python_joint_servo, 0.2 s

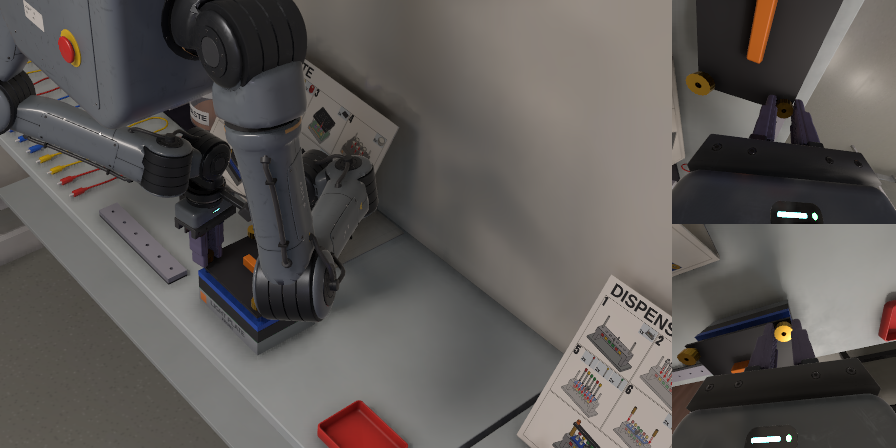R joints -2 16 -35 96 -71 -78 -68, 264 -90 112, 0 0 -100, -9 -100 0, 23. L joints -22 9 -53 104 64 -77 91, 164 57 112, 0 0 -100, -98 -18 0, 23. Torso joints 728. Base. Camera -609 -1149 1381, 51 58 -64, 77 -63 4
right.servo_j([-0.034, 0.272, -0.611, 1.684, -1.236, -1.358, -1.184])
right.gripper.move(0.023)
left.servo_j([-0.378, 0.158, -0.934, 1.818, 1.109, -1.336, 1.582])
left.gripper.move(0.023)
torso.move(0.728)
base.move(0.000, 0.000, 0.000)

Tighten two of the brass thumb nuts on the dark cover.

right.servo_j([-0.118, 0.228, -0.526, 1.712, -1.070, -1.417, -0.961])
right.gripper.move(0.000)
left.servo_j([-0.340, 0.239, -0.977, 1.840, 0.915, -1.381, 1.370])
left.gripper.move(0.000)
